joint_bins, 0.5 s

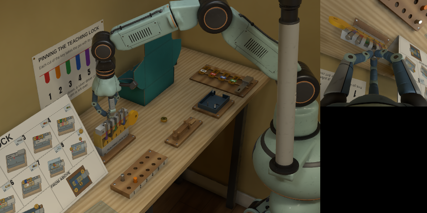R joints -38 38 70 -5 67 -52, 475 367 163, 0 0 -100, -2 100 0, 5, tips 0 -10 145, 10 5 145, -10 6 145. Torso joints 285. Base. Camera -421 1337 1101, 47 -67 -57, -82 -58 0

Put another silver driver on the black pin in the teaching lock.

128 130 135 128 119 128 9 128 120 134 138 134 138 118 134 138 128 128 128 128
